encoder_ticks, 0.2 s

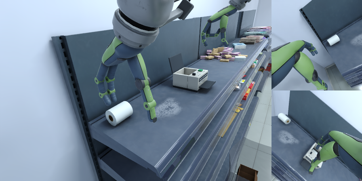R joints -19 2 3 93 -25 55 10, 563 -184 257, 3 1 -100, 97 24 3, 45, tips 15 -4 144, 15 80 144, 6 33 81. L joints 8 -4 3 94 -16 52 -6, 549 399 221, 0 0 -100, -100 0 0, 108, tips 15 21 143, 23 -102 144, 6 -103 144. Torso joints 510. Camera 336 584 384, 65 -64 -41, -73 -67 -10
1835,2066,2085,3103,1765,2671,2166,45,15,-4,144,15,80,144,6,33,81,2137,1998,2084,3117,1866,2636,1979,108,15,21,143,23,-102,144,6,-103,144,510

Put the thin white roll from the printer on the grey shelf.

1884,2104,2061,3093,1877,2603,1987,39,15,2,145,15,78,144,7,33,81,2137,1998,2084,3117,1866,2636,1979,109,16,21,143,23,-102,144,6,-103,144,510
